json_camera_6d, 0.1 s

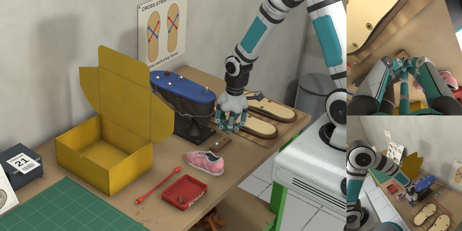R 191 41 1811, -7 81 58, -65 41 -64, 10, tips 0 -13 147, 12 -3 145, 7 11 146, -8 11 146, -13 -4 146. Base. Camera 1906, 3 -84 -55
{"arm": {"position": [0.191, 0.041, 1.811], "rotation": [0.755, 0.424, -0.500, -0.652, 0.405, -0.641], "gripper": 0.010, "thumb": [0.000, -0.013, 0.147], "index": [0.012, -0.003, 0.145], "middle": [0.007, 0.011, 0.146], "ring": [-0.008, 0.011, 0.146], "little": [-0.013, -0.004, 0.146]}, "base": [0.000, 0.000, 0.000]}

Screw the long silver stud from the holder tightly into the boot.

{"arm": {"position": [0.206, 0.006, 1.781], "rotation": [0.783, 0.406, -0.472, -0.618, 0.422, -0.663], "gripper": 0.000, "thumb": [0.000, 0.000, 0.139], "index": [-0.002, 0.001, 0.136], "middle": [-0.003, -0.004, 0.134], "ring": [0.002, -0.003, 0.135], "little": [0.003, 0.000, 0.136]}, "base": [0.000, 0.000, 0.000]}
